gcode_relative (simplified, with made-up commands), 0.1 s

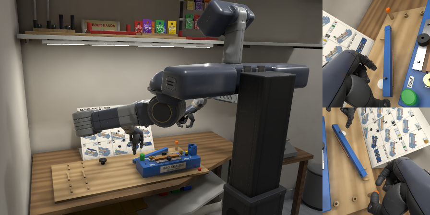R 545 -196 179, 0 0 -100, 70 71 0, 6, tips 17 32 107, 18 61 108, 7 43 74, -10 40 66, -21 39 59. L 548 88 106, -3 -3 -100, -65 76 0, 45, tips 15 -7 124, 15 -90 127, 6 -44 74, -10 -40 66, -22 -39 60. Base. Camera -609 642 657, 83 -49 -25, -50 -86 3

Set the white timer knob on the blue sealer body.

T2 G91 G1 X6.3 Y-0.8 Z-6.2 A0.3 B-0.1 C-3.4 S32.2
T2 M100 (thumb) 0.0 -2.5 -0.2
T2 M100 (index) 0.0 7.2 0.0
